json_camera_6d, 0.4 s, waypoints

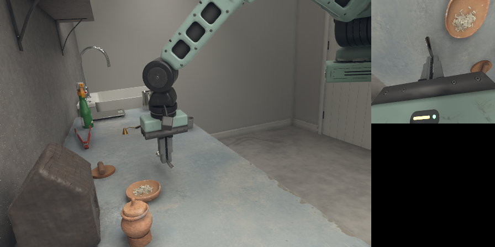R -53 91 654, 2 92 38, -92 17 -37, 5. Camera 316, -9 -96 -28
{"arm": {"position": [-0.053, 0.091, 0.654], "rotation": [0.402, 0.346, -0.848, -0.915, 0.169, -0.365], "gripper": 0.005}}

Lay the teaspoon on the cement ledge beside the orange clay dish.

{"arm": {"position": [-0.047, 0.121, 0.670], "rotation": [0.429, 0.442, -0.788, -0.903, 0.195, -0.383], "gripper": 0.000}}
